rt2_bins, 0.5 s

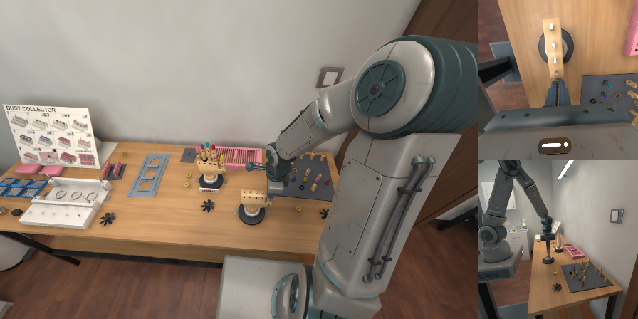R 394 82 159, 1 1 -100, 100 2 1, 3. Base. Camera 1 158 784, 66 7 -75, 10 -99 0

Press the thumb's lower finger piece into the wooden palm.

0 128 128 113 128 128 128 254 128 128 128
